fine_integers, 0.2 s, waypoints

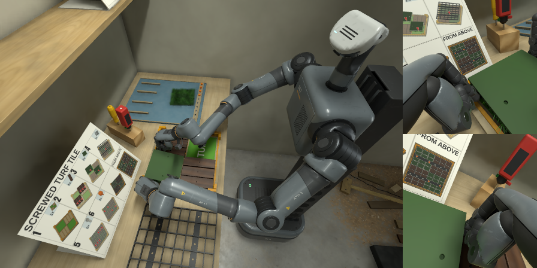R 702 67 915, 22 12 -97, 95 -27 19, 0, tips 23 44 81, 24 49 125, 6 44 75, -13 40 67. L 700 248 917, 3 -48 -88, -95 27 -18, 0, tips 23 -44 80, 24 -49 124, 6 -44 75, -13 -40 67. Base. Camera 444 613 1726, 7 -63 -77, -99 -11 0
70213,6680,91539,24353,18739,3865,0,2345,4393,8065,2367,4935,12450,560,4356,7505,-1310,4032,6713,69973,24773,91717,16505,-22813,6072,0,2303,-4419,8034,2366,-4922,12448,560,-4376,7509,-1312,-4043,6694,0,0,0

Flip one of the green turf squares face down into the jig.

69976,6883,90618,24326,18803,3910,0,2347,4441,8070,2368,5144,12453,560,4355,7495,-1293,3957,6724,69803,24525,90794,16453,-22812,6083,0,2307,-4469,8024,2468,-5553,12559,560,-4375,7498,-1294,-3967,6708,-1,0,2
